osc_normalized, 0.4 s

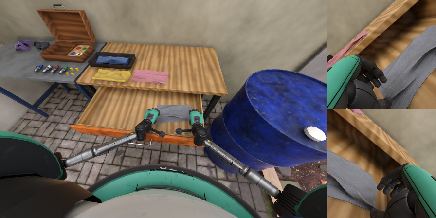R 473 -123 731, 45 -1 -89, 89 1 45, 36, tips 15 21 124, 21 72 125, 4 73 125, -13 73 122, -28 75 110. L 452 101 728, 40 -7 -92, -90 16 -40, 27, tips 15 -26 124, 21 -68 125, 4 -68 125, -12 -69 122, -27 -71 109. Base. Head 7 53. Camera 96 9 1365, 56 7 -83, 12 -99 -1

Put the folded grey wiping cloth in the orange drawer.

[0.000, 0.000, 0.000, 0.000, 0.000, 0.000, 0.23, 0.000, 0.000, 0.000, 0.000, 0.000, 0.000, 0.000, 0.000, 0.000, 0.000, 0.000, 0.000, 0.000, 0.000, 0.000, 0.026, 0.047, 0.068, 0.019, 0.089, -0.387, 0.43, 0.000, 0.000, 0.000, 0.000, 0.000, 0.000, 0.000, 0.000, 0.000, 0.000, 0.000, 0.000, 0.000, 0.000, 0.000, 0.000, 0.000, 0.000, 0.000, 0.000]
